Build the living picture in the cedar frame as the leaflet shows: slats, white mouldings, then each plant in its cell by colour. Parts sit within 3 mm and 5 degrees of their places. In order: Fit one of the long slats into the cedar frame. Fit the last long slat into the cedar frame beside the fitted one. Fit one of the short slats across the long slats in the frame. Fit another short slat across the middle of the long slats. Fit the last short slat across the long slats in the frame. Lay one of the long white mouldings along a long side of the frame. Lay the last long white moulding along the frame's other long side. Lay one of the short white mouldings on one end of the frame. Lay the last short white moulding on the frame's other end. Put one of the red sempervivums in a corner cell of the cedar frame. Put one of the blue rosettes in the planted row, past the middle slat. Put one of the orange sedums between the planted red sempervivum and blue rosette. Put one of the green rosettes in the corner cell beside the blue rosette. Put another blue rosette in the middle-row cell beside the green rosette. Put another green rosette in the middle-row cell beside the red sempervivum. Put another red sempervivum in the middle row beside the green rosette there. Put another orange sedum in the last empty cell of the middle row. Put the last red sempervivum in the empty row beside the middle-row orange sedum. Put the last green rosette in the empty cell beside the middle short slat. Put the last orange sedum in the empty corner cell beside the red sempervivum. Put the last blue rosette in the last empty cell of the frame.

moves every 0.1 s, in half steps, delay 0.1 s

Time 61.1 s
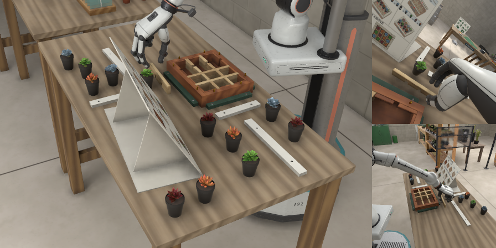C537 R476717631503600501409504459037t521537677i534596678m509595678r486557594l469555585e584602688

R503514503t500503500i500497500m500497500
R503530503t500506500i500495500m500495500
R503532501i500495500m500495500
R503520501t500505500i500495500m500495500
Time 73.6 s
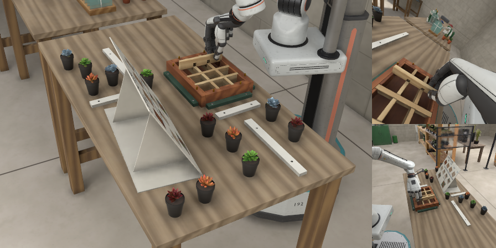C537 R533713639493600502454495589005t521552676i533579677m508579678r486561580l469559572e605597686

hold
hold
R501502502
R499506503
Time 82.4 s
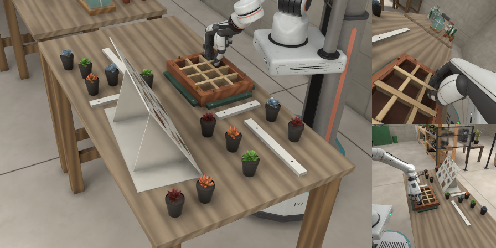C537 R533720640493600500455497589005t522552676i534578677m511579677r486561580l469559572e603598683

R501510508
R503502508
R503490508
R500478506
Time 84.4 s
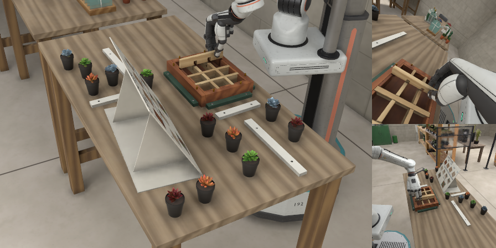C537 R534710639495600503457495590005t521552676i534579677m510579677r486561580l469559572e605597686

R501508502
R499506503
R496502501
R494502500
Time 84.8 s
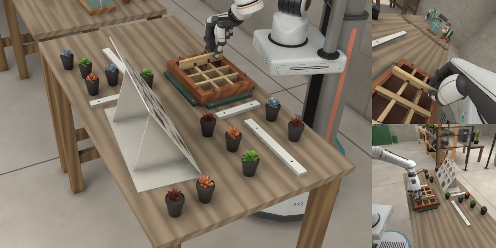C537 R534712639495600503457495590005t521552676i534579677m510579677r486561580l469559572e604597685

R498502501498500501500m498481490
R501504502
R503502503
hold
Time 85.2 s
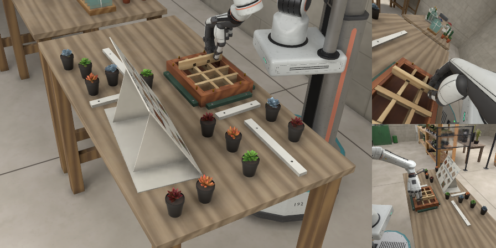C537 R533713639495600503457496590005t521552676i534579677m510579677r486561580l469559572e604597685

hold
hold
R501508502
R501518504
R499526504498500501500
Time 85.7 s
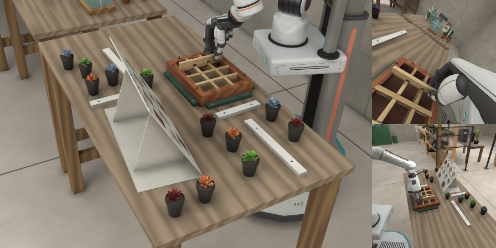C537 R534714639495600503457495590005t521552676i534579677m511579677r486561580l469559572e604597684

R499528503
R501524502
R503516501
R501506502
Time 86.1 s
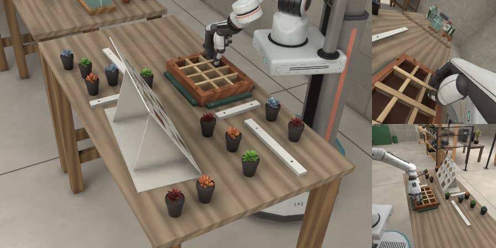C537 R533720639495600502457496590005t522552676i534579677m511579677r486561580l469559572e602598682

hold
hold
R499502504t506539483
R500504506498498501500
R500506506
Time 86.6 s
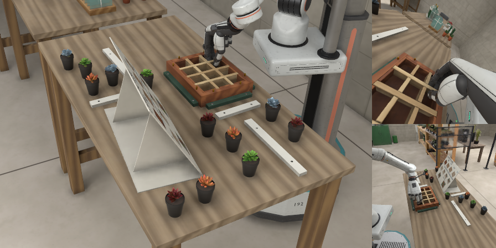C537 R533720639495600502457496590005t522552676i534578677m511579677r486561580l469559572e602598682

R500508506
R499508504500500500500
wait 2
R500510506
R500512506501498502500
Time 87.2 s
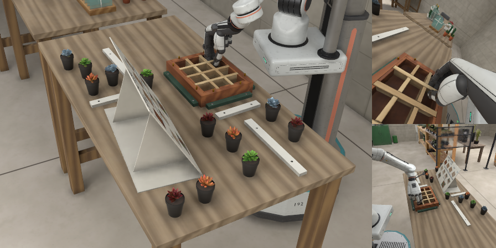C537 R533720639494600501456497590005t522552676i534578677m511579677r486561580l469559572e603598683

R501514508
R501516508
Rt504540482m497483492
hold
hold
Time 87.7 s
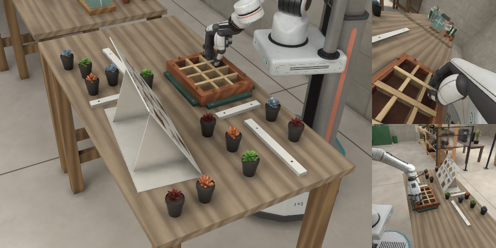C537 R533720640493600500455497589005t522552676i534578677m510579677r486561580l469559572e603598683

R501510508
R501502508
R501490508
R500478506
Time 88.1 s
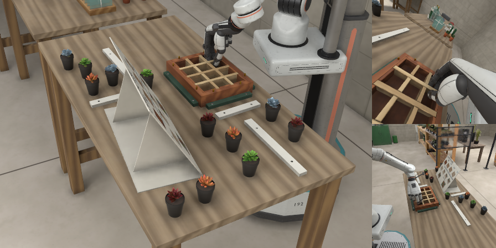C537 R533720640494600500455497589005t521552676i534578677m509579677r486561580l469559572e603598683

R500468506
R498464507
R499468504504504499500
R499474503505506496500
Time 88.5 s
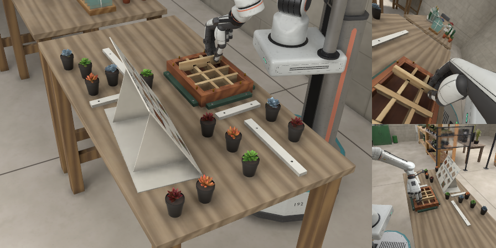C537 R534714640494600501455497589005t521552676i534578677m509579678r486561580l469559572e605597686

R499480503m499482490
R499484503
R501490502
hold
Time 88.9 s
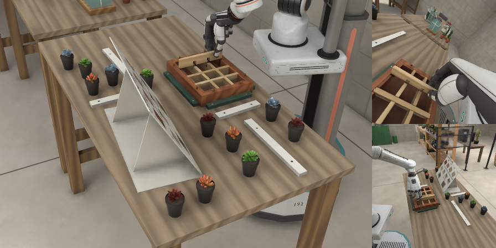C537 R533710640496600503457496590005t521552676i534578677m510579678r486561580l469559572e605597686

hold
R501498502
R501498502502500499500
R500494500503500501500
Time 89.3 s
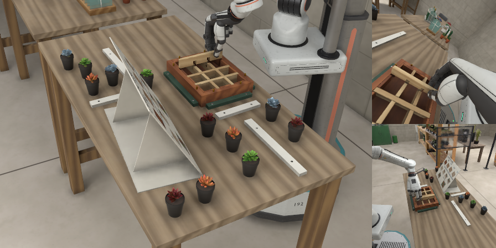C537 R533710640496600503457495590005t521552676i534578677m511579678r486561580l469559572e605597686

R501490497503500503500
R499496498
R500506500i496482493m497481490
R500512500
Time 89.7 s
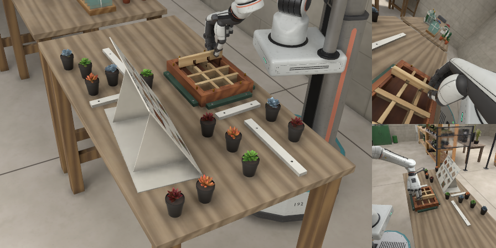C537 R533710639494600505457493590005t521552676i534578677m511579678r486561580l469559572e604597685

R501510502500500500500
R501506502
R501504502
R506502504
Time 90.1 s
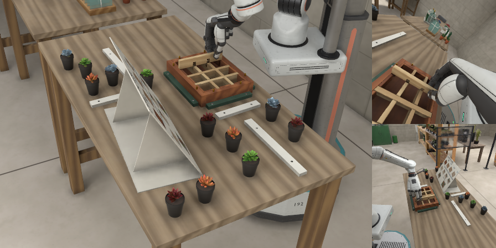C537 R533712639494600505458493590005t521552676i534579678m510579678r486561580l469559572e604598684

R508502506
R504502505
R499504503
R499504503
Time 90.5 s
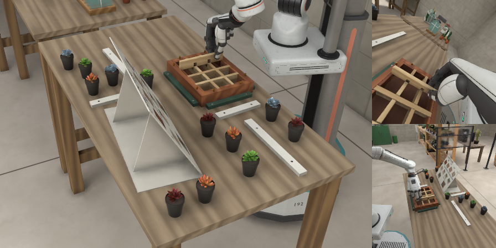C537 R534712639494600505457493590005t521552676i534579678m510579678r486561580l469559572e604598684

Rt506539482m497480489
hold
hold
R501508502
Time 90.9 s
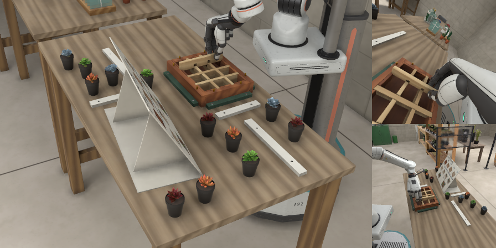C537 R534713639494600505457493590005t521552676i534579678m507579678r486561580l469559572e604598683

R503516501501500502500
R501526502
R501528502
R501524504
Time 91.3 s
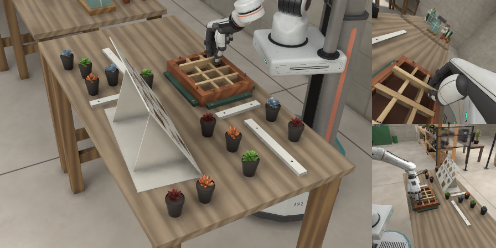C537 R534717639494600506457492590005t521552676i534579678m507579678r486561580l469559572e603598682

R501516504
hold
hold
hold
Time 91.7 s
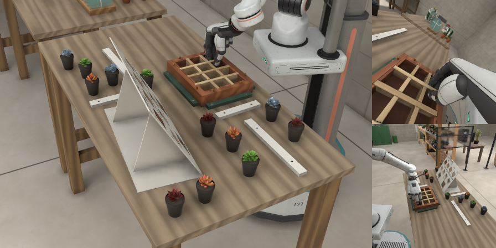C537 R534720640493600505457492590005t521552676i534579678m507579678r486561580l469559572e602599680

R501502504498500501500
R501504504
R501506504
R499508504
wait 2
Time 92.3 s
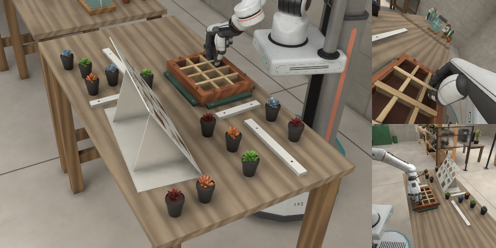C537 R534720640493600505457493590005t521552676i534578678m507579677r486561580l469559572e602599681

R500510506498500501500
R500512506496500501500
R501514508
R501516508498500501500
R500516506t505540482m500483491
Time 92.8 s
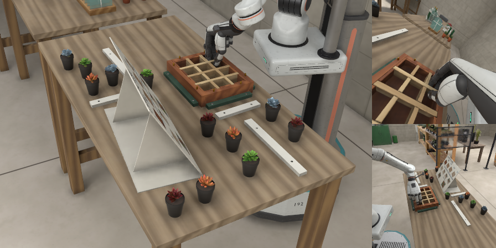C537 R534720640492600503456494590005t521552676i533578678m507578677r486561580l469559572e603598682

R500516506
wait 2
R500510506
R500502506
R500492506
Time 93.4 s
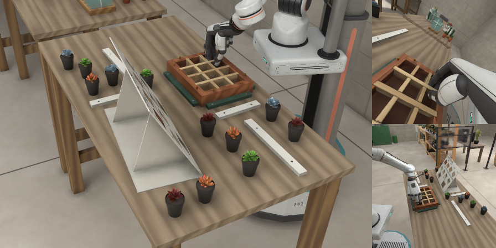C537 R534720640492600502456495590005t521552676i533578678m507578677r486561580l469559572e603598682

R500478506
R500466506
R499462504
R497468503503502497500
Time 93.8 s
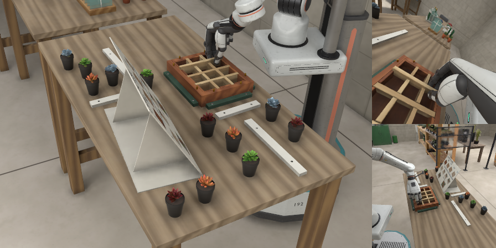C537 R534717640492600502456495590005t521552676i534578678m507579677r486561580l469559572e604598684

R498476501506504494500
R498480501
R499484503
R501488504
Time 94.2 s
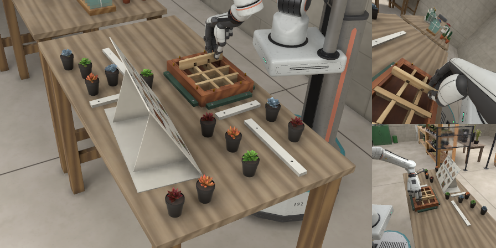C537 R534712640495600505457494590005t521552676i534578678m507579677r486561580l469559572e604597684

hold
hold
hold
R499500498501502504500
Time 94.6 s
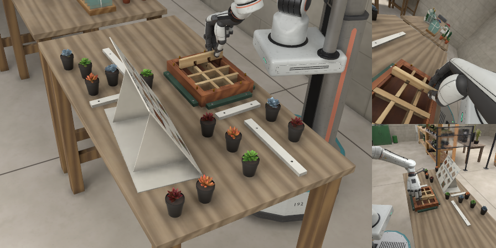C537 R534710640495600505457494590005t521552676i534578678m507579677r486561580l469559572e604597685

R499502496
R499504498501500502500
R498506501
R501506502
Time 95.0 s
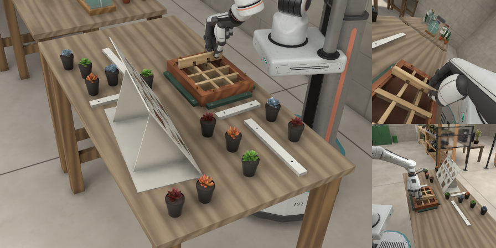C537 R533711639493600506458492590005t521552676i534578678m507579677r486561580l469559572e604598684

R501504502
R506502504i496482492m500481490
R506502506
R503504503
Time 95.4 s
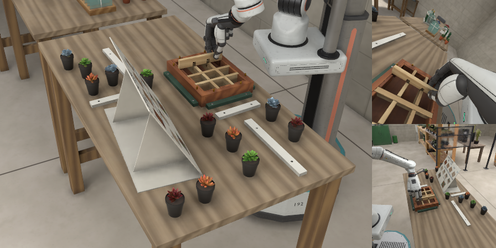C537 R533712639493600506458492590005t521552676i533578678m507579677r486561580l469559572e604598683

R498504501
hold
hold
hold
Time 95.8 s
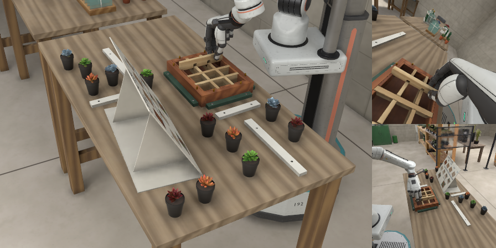C537 R534713639493600506458492590005t521552676i533578678m508579677r486561580l469559572e604598683

R501508502
R501518502
R501526502498500501500
R501528504
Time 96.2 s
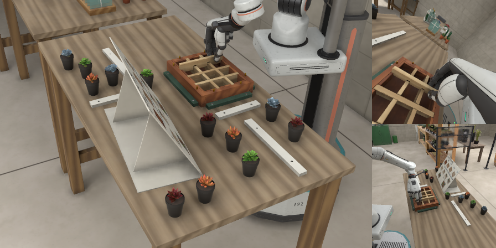C537 R534716639493600506458492590005t521552676i533578678m508579677r486561580l469559572e603598682

R501522504
R501516502
hold
R501502502
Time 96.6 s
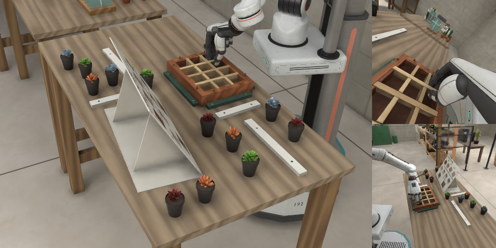C537 R534720639493600505458493590005t521552676i533578678m508579677r486561580l469559572e602599680

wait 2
R501498502t503521493i498491497m500490495
Rt499500500i500499500m500499500
R501496502t500499500i500501500m500501500
R501494502t500499500i500502500m500501500
R501482502t500499499m500502499
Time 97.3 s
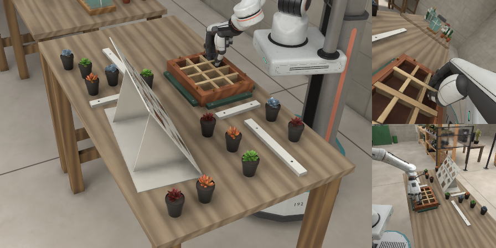C537 R534720639493600505458493590010t521549677i533580678m508581678r486561580l469559572e602599680

R502466499500498500500t500498500i500503500m500503500
R504444492500494500500t500493500i500508500m500509500r500499502l501498504
R509432478500490500500t501488500i500514500m500513500r500497509l500498504
R517440452499480498500t501485500i500517500m500517500r500499507l501497508
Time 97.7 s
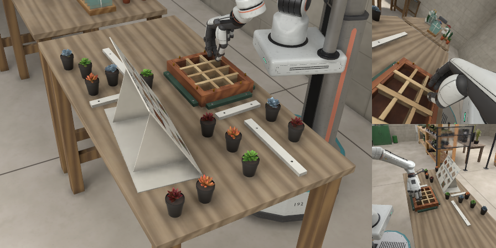C537 R534711638493600505455493589020t521545676i533586678m508587678r486560581l469558574e604598684

R523460428499468498500t500487500i500514500m501513500r500499504l500499505
R525476417499462498500t500492500m501508500r500500503l501499503
R526486414499462498500i500504500l501500502
R527490416499462498500r500500503l501500502
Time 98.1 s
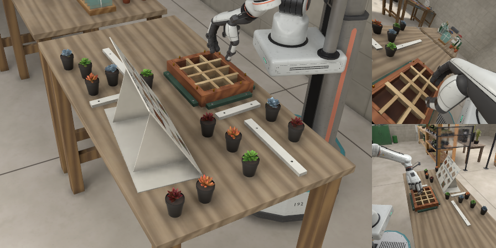C537 R539703622493600503436493576051t521530676i533602678m509603678r486558588l469556580e607597684

R527490416497462499500r500500503l500500502
R527490416497462497500r499500503l500500503
R526490414497462497500
R526490414497462497500r500499502
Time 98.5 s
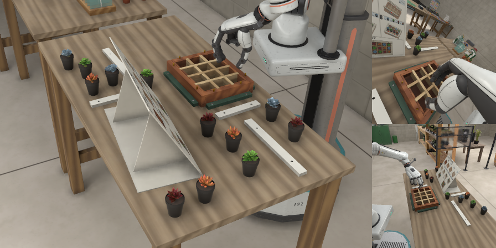C537 R546701603494600502417494555052t521530676i533603678m509603678r486558592l469556583e608598680

R527490416499462496500
R527490416499462498500
R526492414497462499500
R526490414497462497500
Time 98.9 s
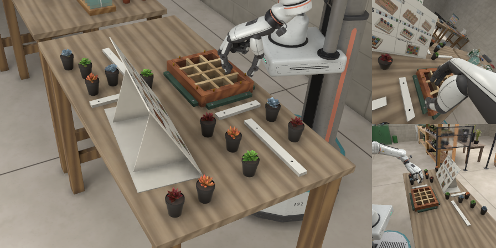C537 R552699585496600501405496530052t521530676i533603678m509603678r486557594l469556584e609600674

R526490414497462497500
R525490415497462499500
R525494417499462498500
R526500414499460496500
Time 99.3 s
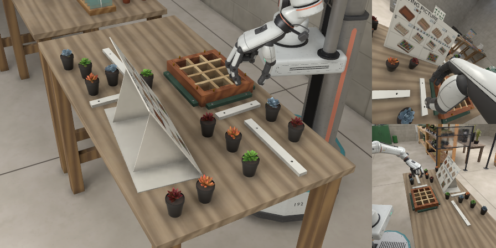C537 R558697566497600501400497502052t521530676i533603678m509603678r486557594l469556584e610602668

R526512414497462497500
R525530415497462499500
R525550417497462499500
R525566421497466499500
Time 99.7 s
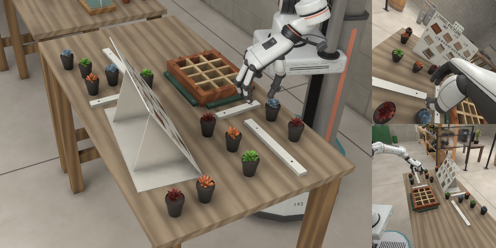C537 R564702547499600502404499474052t521530676i533603678m509603678r486557594l469556584e610606660

R522574431497470499500
R513574453497478499500
R506564475496488499500
R503544490
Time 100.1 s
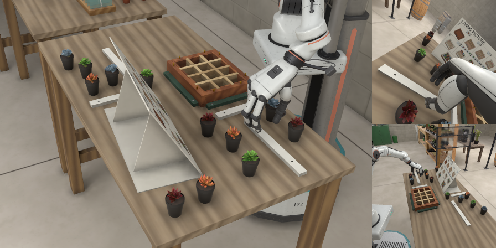C537 R568717534499600503410500456052t521530676i533603678m509603678r486557594l469556584e609613649

R502526499497498499500
R501512502
hold
hold
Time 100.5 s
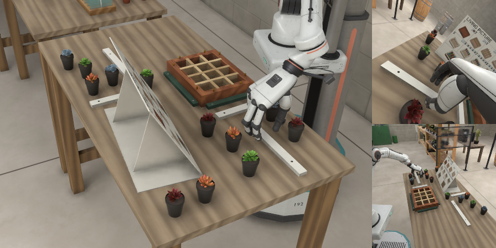C537 R568722534499600502411500454052t521530676i533603678m509603678r486557594l469556584e608615647

R499498503
R499500503t500502500i500498500m500498500
R501512504498500501500t500504500i500495500m500496500
R501524504t500504500m500496500
R501524504t500504500i500495500m500496500
R501516502t500503500i500495500m500496500
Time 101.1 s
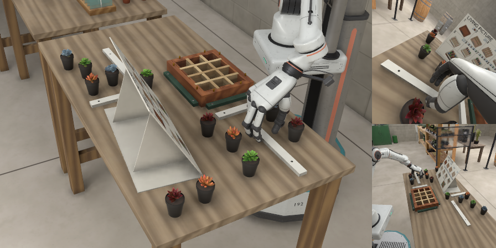C537 R569725534499600501411500454045t521533676i533599678m509600678r486557594l469556584e608616646

R501506502497500499500t500503500m500496500
Rt500503500i500495500m500496500
R499502503t501504500i500495500m500496500
Ri500495500m500496500
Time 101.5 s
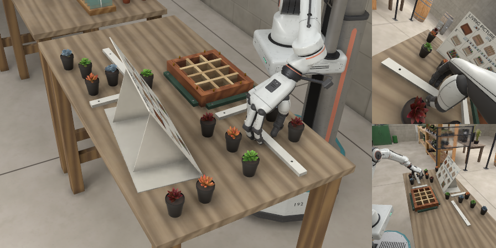C537 R569727534500600500411500454038t521535676i533594678m509595678r486557594l469556584e608616646

Rt501505500i500495500m500496500
Ri500495500m500496500
Rt500506500i500495500m500496500
Rt500506500i500495500m500496500
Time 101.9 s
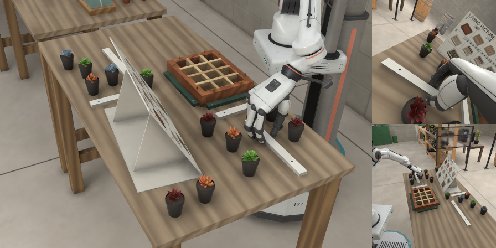C537 R569727534500600500411500454030t521537677i533587678m509590678r486557594l469556584e608616646

Rt500507500i500499500m500496500
Rt500502499m500495500
R499500503501500502500m500495500
R497488503t501508498i500496499m500499499
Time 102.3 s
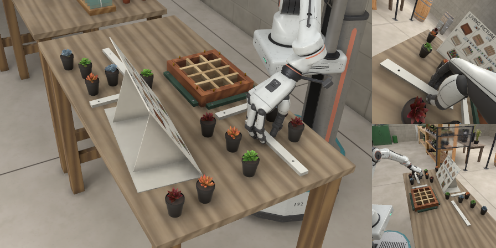C537 R569727534500600500411500454025t521539677i534586678m509585678r486557594l469556584e608616646

R496470506t501516497i499493498m499497498r500500497l501500497
R490446514t502522495i499490497m499494496r500500496l501501496
R480432528t502521495m499492496r500500496
R462434548i498489497r500500496l501501496
